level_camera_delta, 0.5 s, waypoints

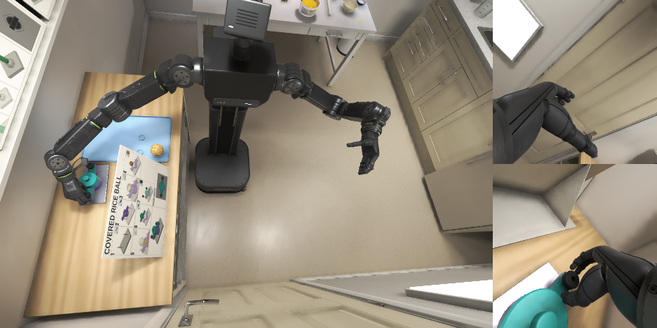R -539 1084 258, 0 100 0, 34 0 -94, 41, tips 12 13 104, 20 66 105, 6 66 106, -9 34 55, -18 33 50. L 466 638 305, -85 2 -52, -51 -20 83, 81, tips 13 10 103, 18 -89 104, 3 -89 105, -11 -90 102, -24 -88 86. Base. Camera 1161, 14 92 38, 99 -15 0

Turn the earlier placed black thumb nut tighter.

R500500500500500500490t500505500i499494500m499494500r500500499l500500499 L500500501500500500500 B500500500
